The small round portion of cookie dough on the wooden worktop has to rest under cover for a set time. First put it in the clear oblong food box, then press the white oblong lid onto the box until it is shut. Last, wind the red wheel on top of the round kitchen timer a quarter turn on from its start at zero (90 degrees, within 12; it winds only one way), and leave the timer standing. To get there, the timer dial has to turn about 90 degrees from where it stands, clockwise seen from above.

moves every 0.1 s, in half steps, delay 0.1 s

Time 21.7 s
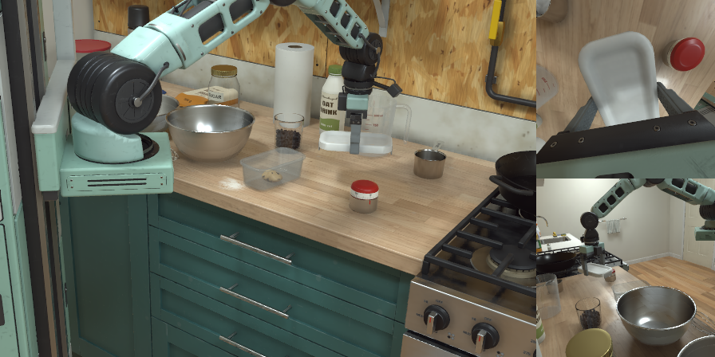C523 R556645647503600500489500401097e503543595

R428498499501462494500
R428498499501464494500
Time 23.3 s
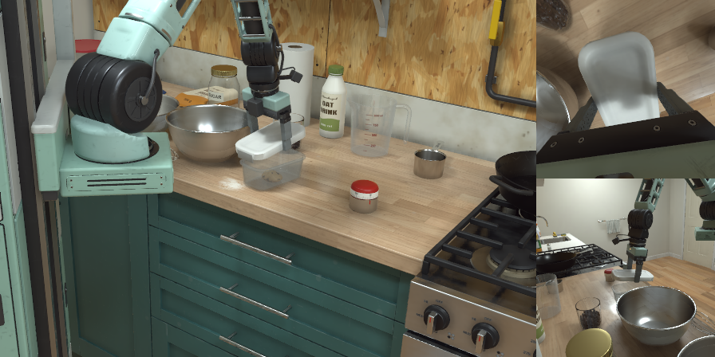C523 R508646647514598513570500428097e479519594

hold
R498504499
R498512499
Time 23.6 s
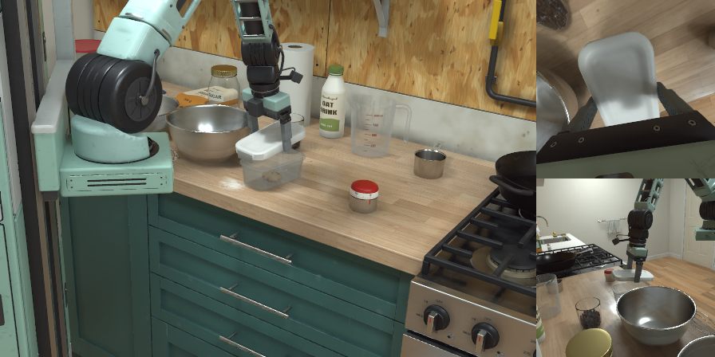C523 R508646646514598513570500428097e479519594

R498520499501500498500
R499522502
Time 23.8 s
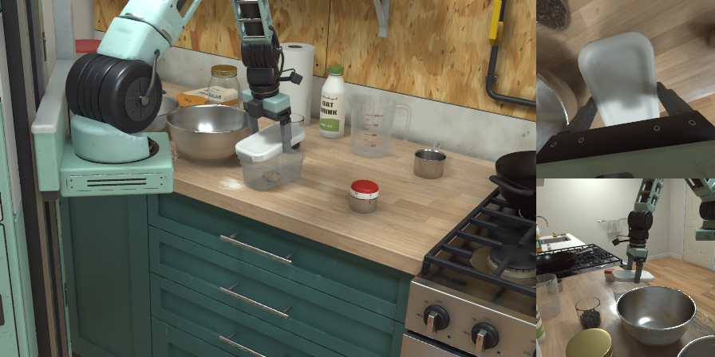C523 R508647646513598513570500428097e479519594

R501522503
R501520503
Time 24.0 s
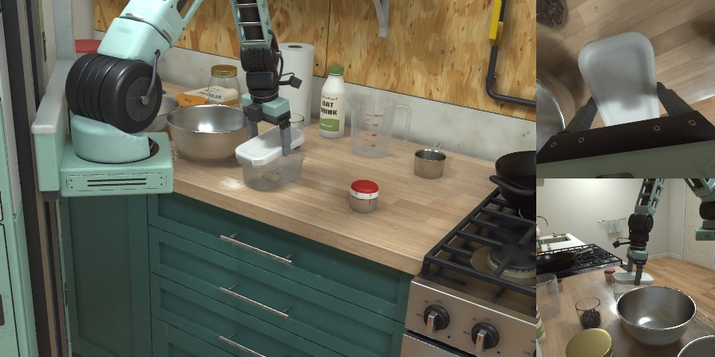C523 R508649647514598513570500428097e479521596

R504512506
R509506508
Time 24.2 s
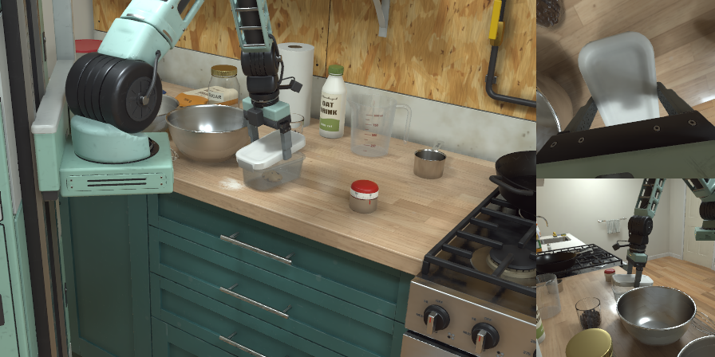C523 R508652647514598513570500428097e480522597

R509508508496500505500
R504512506491500511500
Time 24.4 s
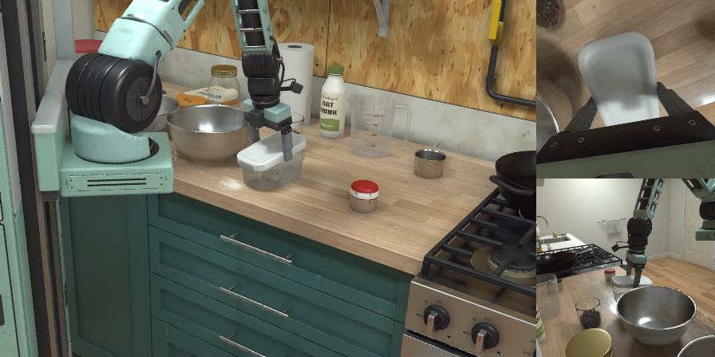C523 R509653648514598513570500428097e480524598

R501514503487500514500e546528494
R500516500487500514500
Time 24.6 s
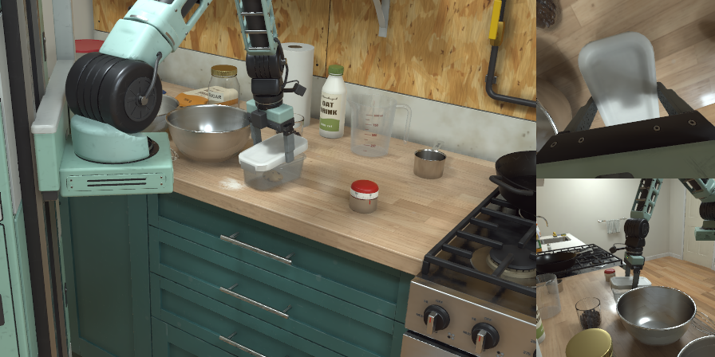C523 R510654648511599510569500428097e484526598

R500514500488500512500
R498510499489500510500
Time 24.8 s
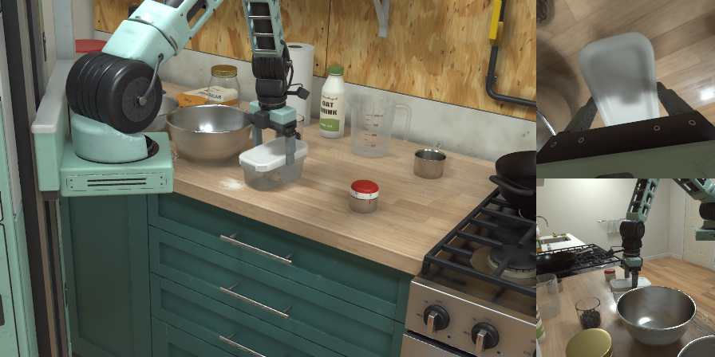C523 R510656649506600506569500428097e488529597

R498510499493500506500
R498510499
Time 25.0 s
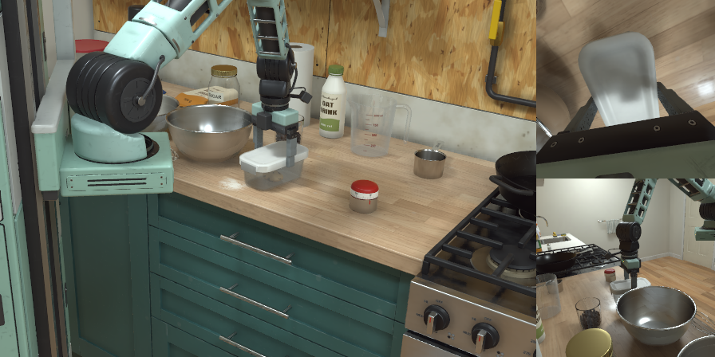C523 R510657649502600502569500428097e491532598

R498510499
R498510499500500500500
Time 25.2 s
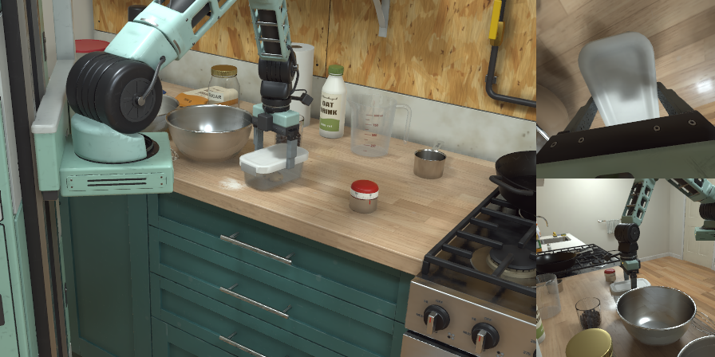C523 R510658649501600500570500428097e492533598

R498512499
R498514499
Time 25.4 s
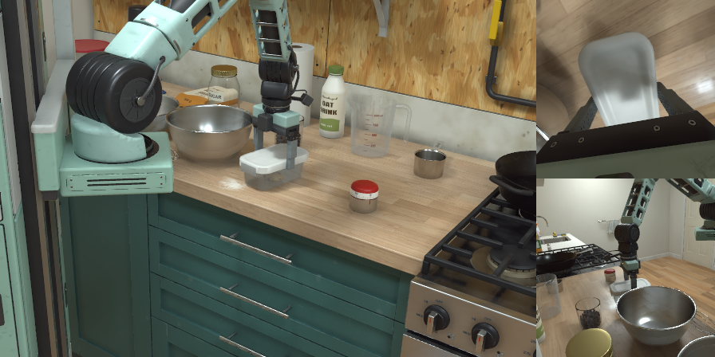C523 R510658649500600501570500428097e492533598

hold
hold
R498506499
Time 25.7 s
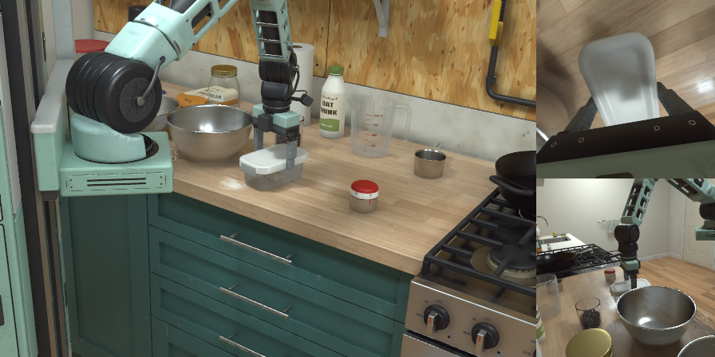C523 R510658649500600501570500428097e492533598

R498498499
R498492499
R498486499
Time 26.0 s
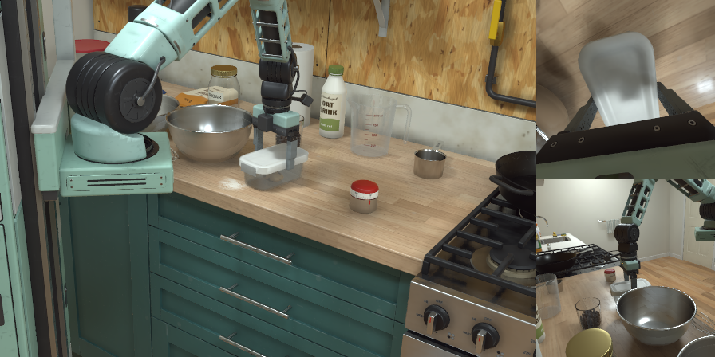C523 R510658649500600501570500428097e492533598

hold
R498492499
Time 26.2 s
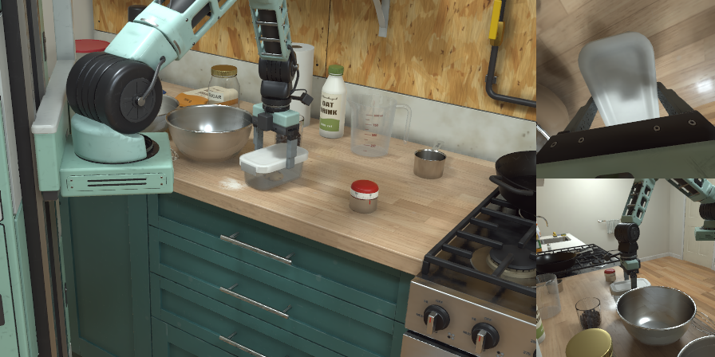C523 R510657649500600500570500428097e491532598

hold
hold
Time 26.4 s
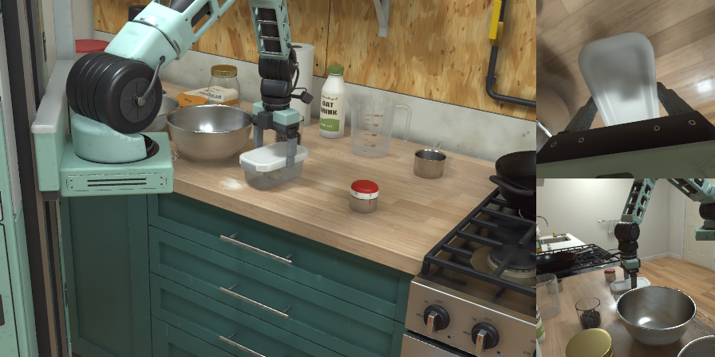C523 R510657649500600500570500428097e491532598

hold
R499502502
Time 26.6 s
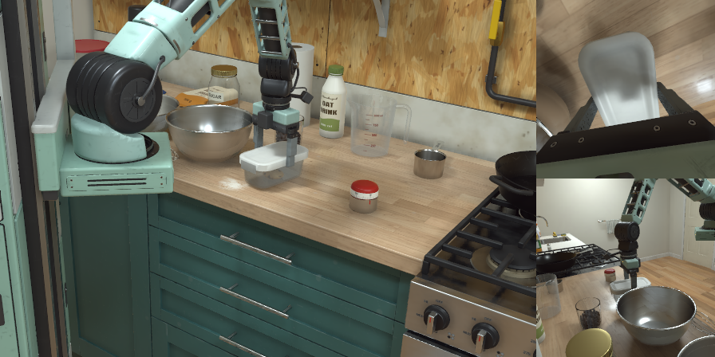C523 R510657648500600500570500428097e491532598

R499506502
R498508499
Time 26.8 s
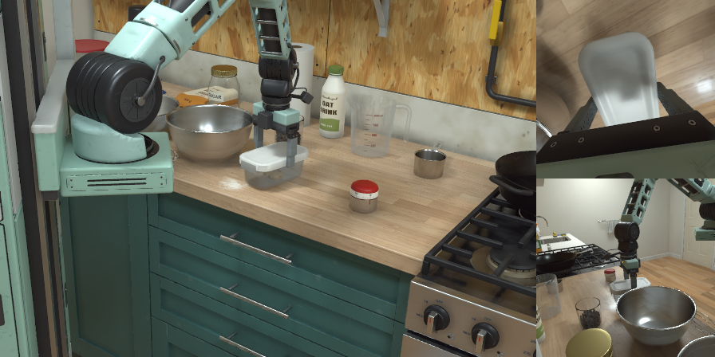C523 R510657649500600500570500428097e491532598

R498506499500500500513
hold
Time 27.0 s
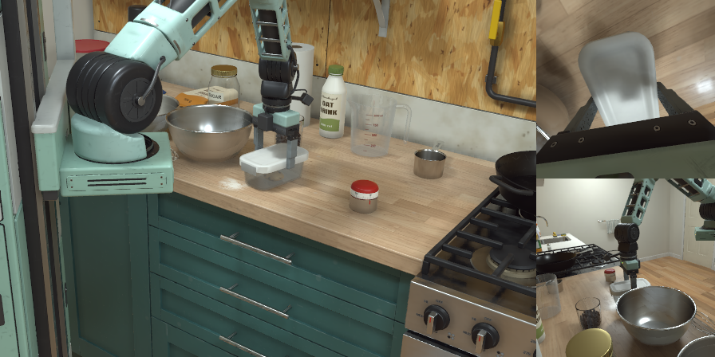C523 R510658649500600500570500428097e492533598

R498500499
hold
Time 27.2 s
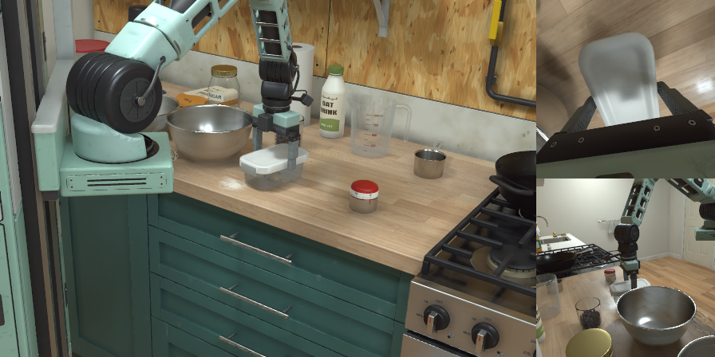C523 R510658649500600500570500428110e492533598

hold
hold
R498474499
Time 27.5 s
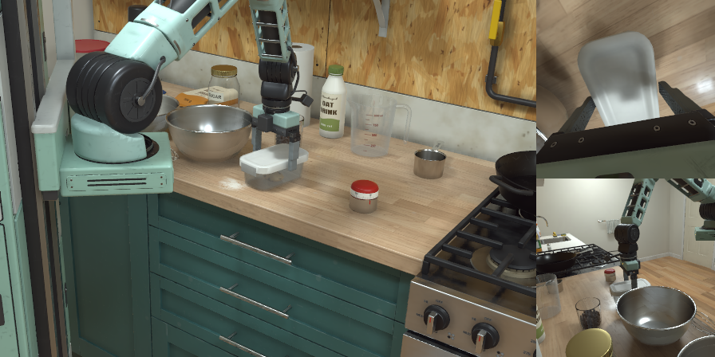C523 R510659649500600500570500428110e492533598

R502450496
R522436484
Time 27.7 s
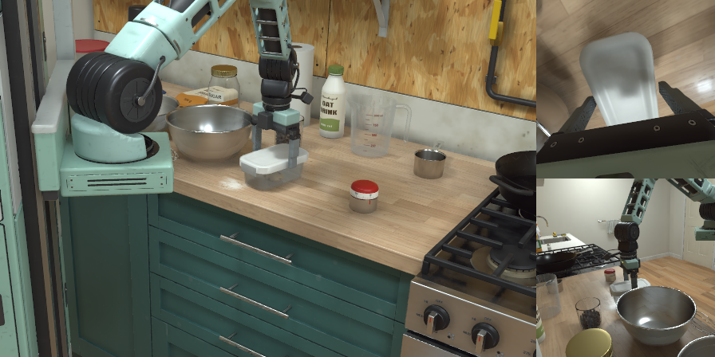C523 R510655649500600500570500428110e491532598

R550438465
R575458448
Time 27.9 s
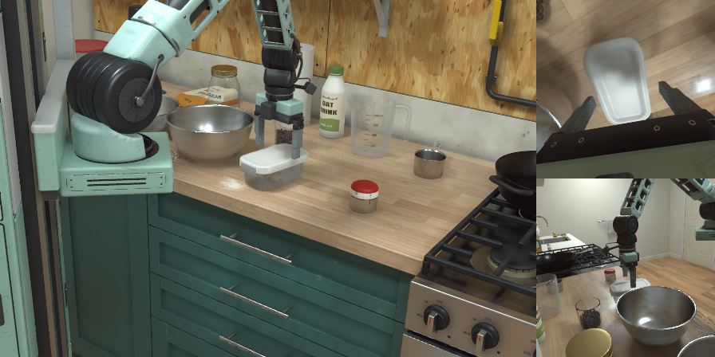C523 R513649646500600501570500428110e491528594

R588482438500500500474
R595498432
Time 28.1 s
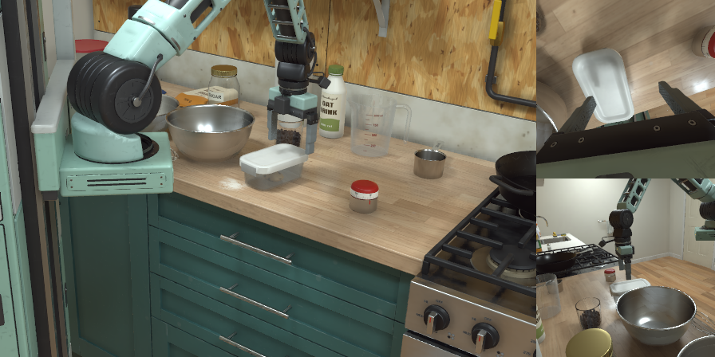C523 R522645641500600501570500428110e494525589

R595500432
R595502432
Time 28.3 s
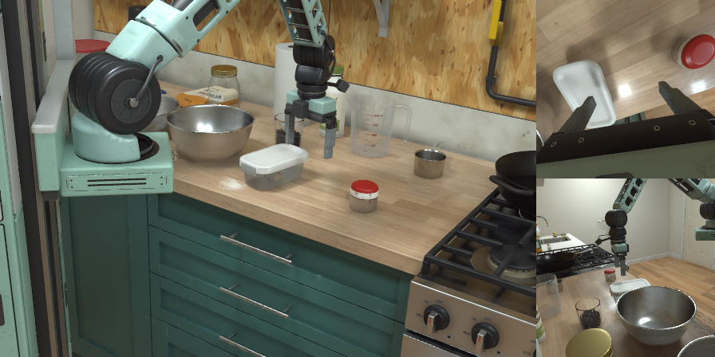C523 R532645634500600501570500428110e499526584

R597502433
R591502437
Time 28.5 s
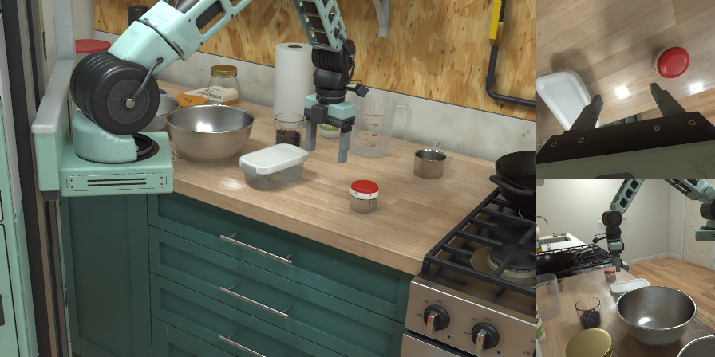C523 R542646627500600501570500428084e504527579

R582500442
R569500452
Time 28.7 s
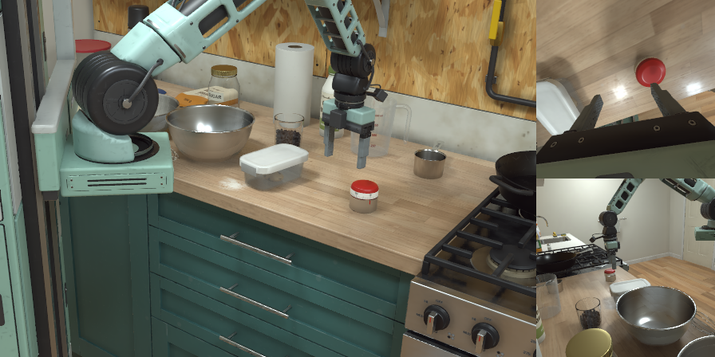C523 R551646621500600501570500428084e508529574

R551500463
R526500481
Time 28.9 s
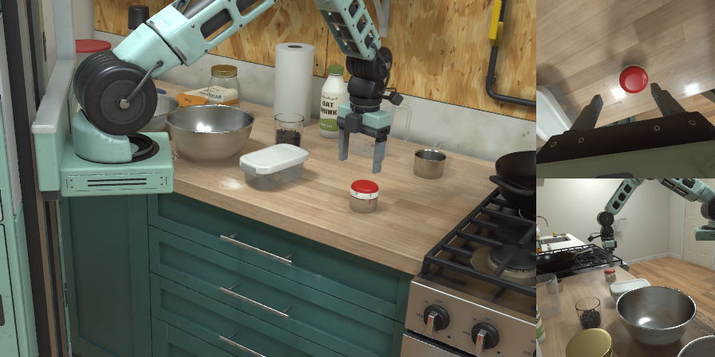C523 R558646616500600501570500428084e512531571

R508498492
hold
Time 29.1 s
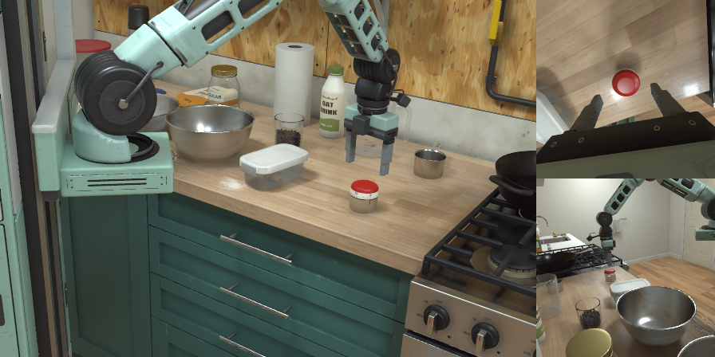C523 R560646614500600501570500428084e513532569

hold
R497498501
R497508501
R497528501
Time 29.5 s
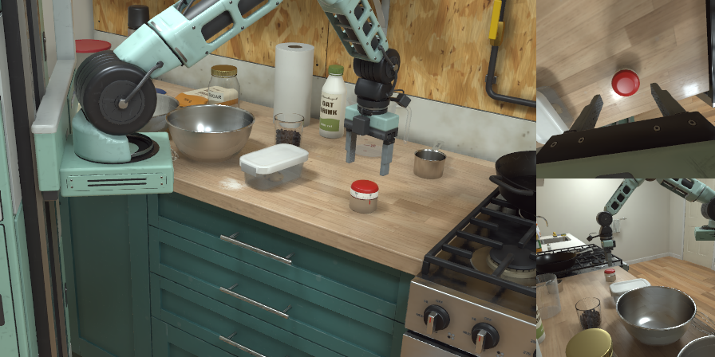C523 R560646614500600501569500428084e513532569

R497546501
R499556502
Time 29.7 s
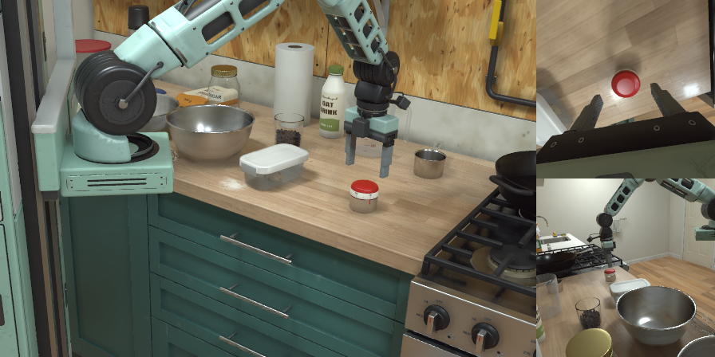C523 R560649614500600500570500428084e514533570

R498552499
R498540499500500500500
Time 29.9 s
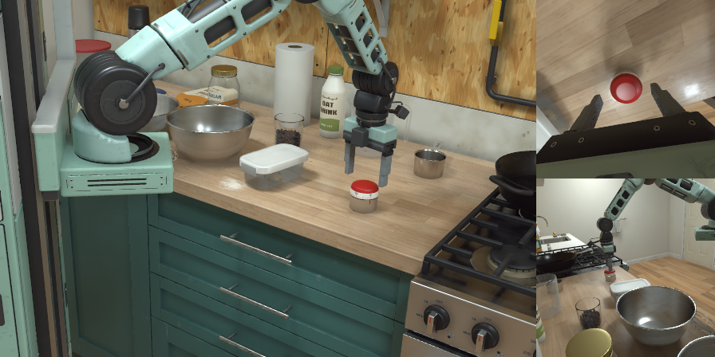C523 R560655614500600500570500428084e516537571

R497522501
hold
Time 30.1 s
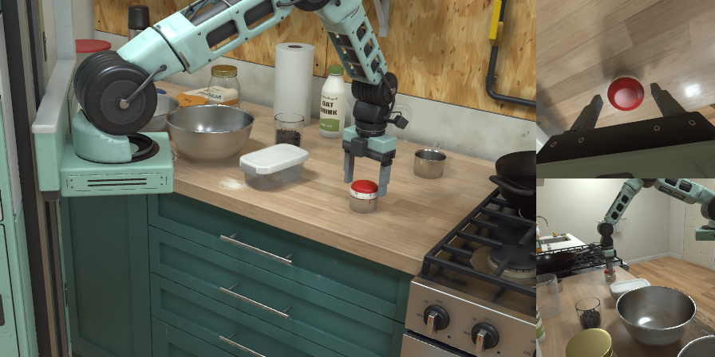C523 R560659614500600500570500428084e517540572

R498500499
R498498499
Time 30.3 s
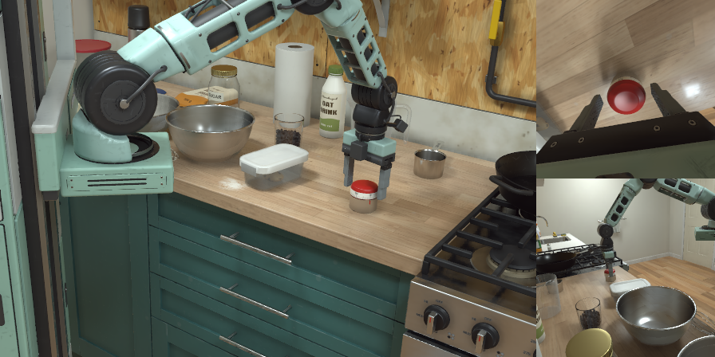C523 R560661614500600500570500428084e517541572

R498498499500500500460
R497498501500500500460
R497498501500500500460
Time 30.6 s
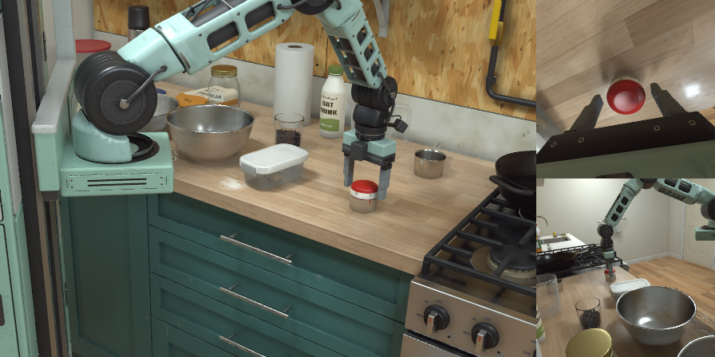C523 R560661614500600500570500428084e517541572

hold
R498498499500500500460
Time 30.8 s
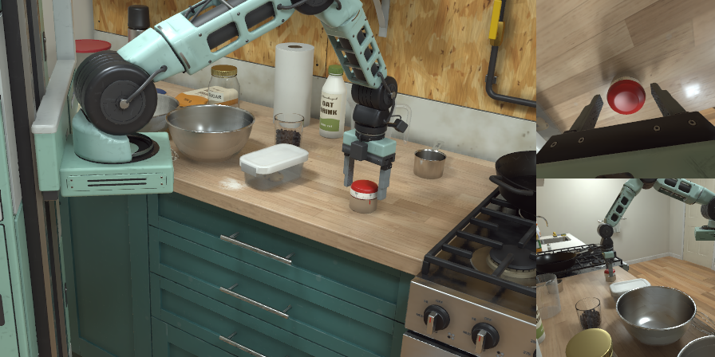C523 R560661614500600500570500428076e517541572

R498498499500500500490
R498498499500500500490
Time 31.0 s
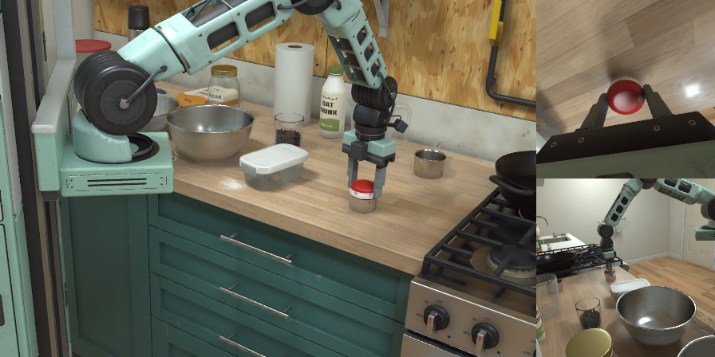C523 R560661614500600500570500428061e517541572

R498498499498500499490
hold
hold
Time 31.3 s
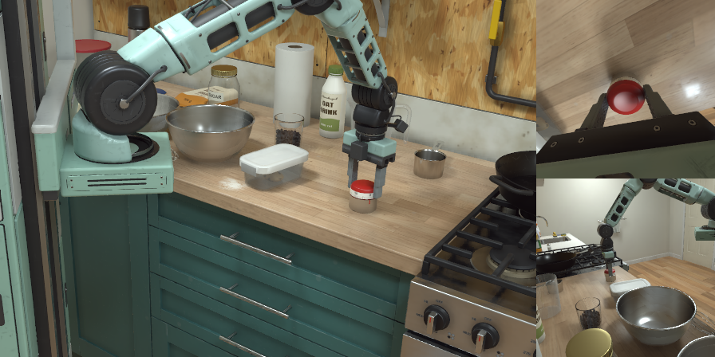C523 R560661614500600500570500428061e517541573

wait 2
R498504499
R498508499500504500500
R498510499500516500500
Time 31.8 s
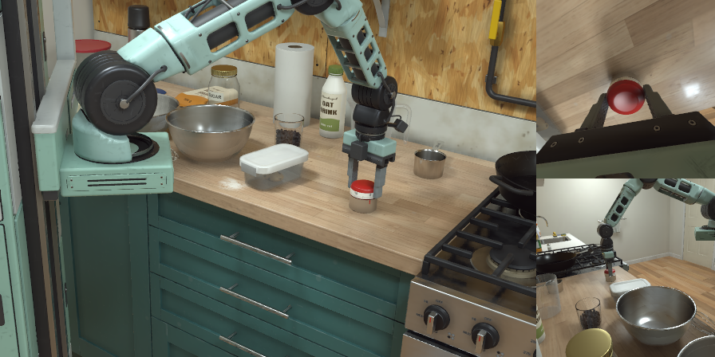C523 R560661614500600500570500428061e517541573

R497510501498530499500
R497510501500550500500
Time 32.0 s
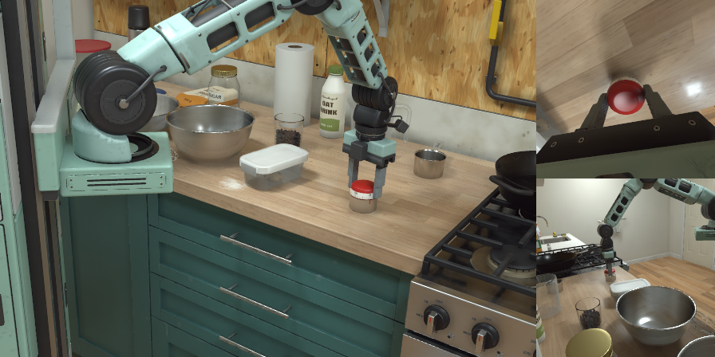C523 R560661614500600500566500425061e517541573

R497510501500568500500
R497510501498584499500e487502525
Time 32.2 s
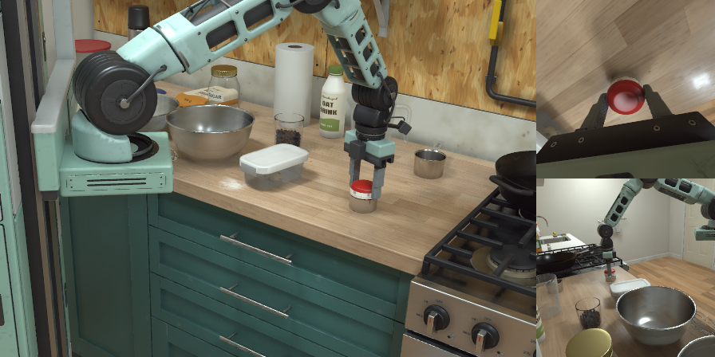C523 R560661614500600500554500416061e516541574

R497510501500594500500
R497510501500600500500
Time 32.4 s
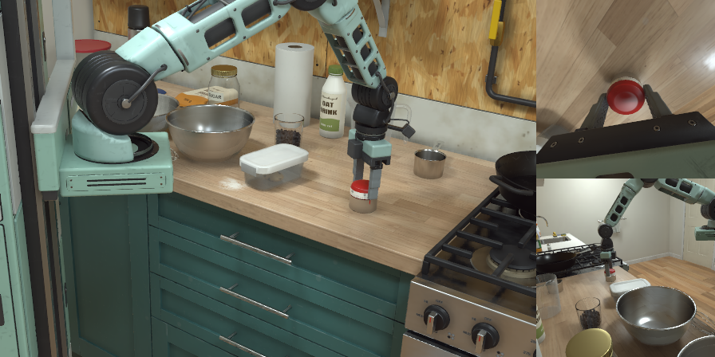C523 R560661614500600500528500404061e515541577

R497510501498602499500
R497510501500598500500
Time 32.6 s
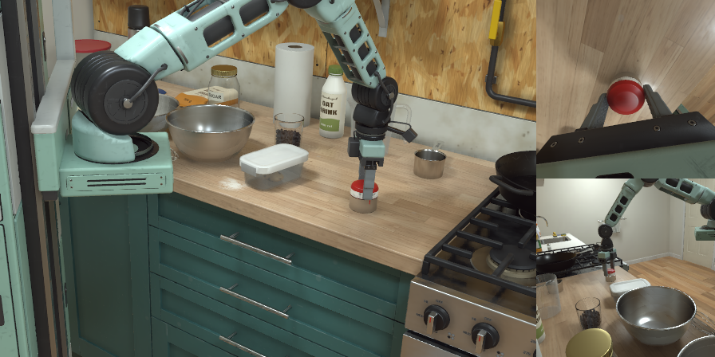C523 R561661614500600500493500400061e513540579

R497510501500588500500
R497510501500574500500
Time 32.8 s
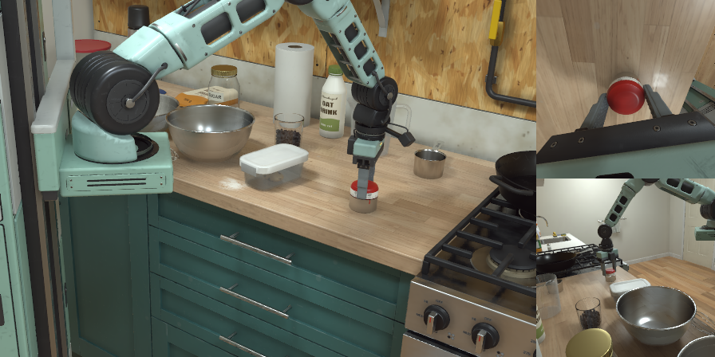C523 R560661614500600500460500408061e511540582

R497510501500556500500
R497510501500532500500
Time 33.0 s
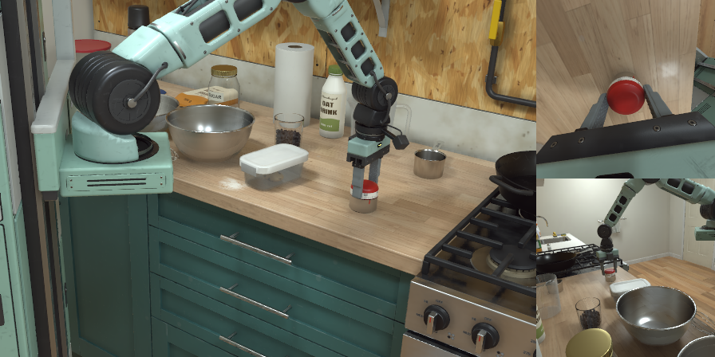C523 R561661614500600500437500423061e510540585

hold
hold
